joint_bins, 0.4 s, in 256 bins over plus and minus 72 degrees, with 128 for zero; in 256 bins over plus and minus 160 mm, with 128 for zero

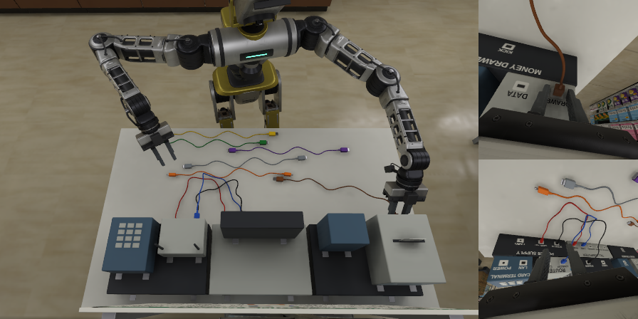R joints 86 109 -86 133 87 -54 6, 359 -368 983, 55 20 -81, -34 94 0, 33. L joints 84 39 -86 47 89 -50 -5, 701 349 938, 58 -12 -80, 21 98 0, 33. Torso joints 396. Base. Camera 837 -203 1864, -43 8 -90, 20 98 -1

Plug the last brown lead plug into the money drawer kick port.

128 128 128 128 128 128 128 76 130 135 128 140 126 126 133 76 128 128 128 128
